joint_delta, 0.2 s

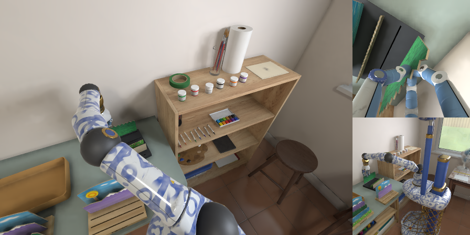R joints 137 -65 126 56 51 71 -7, 661 228 134, 12 3 -99, 99 11 12, 0, tips 0 -9 146, 4 4 146, -5 4 146. Torso joints 527. Base. Camera 16 118 774, 65 -28 -71, -40 -92 0

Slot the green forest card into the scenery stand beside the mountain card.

R424563474612483488490539t500528480i467480466m532481468 B500500500
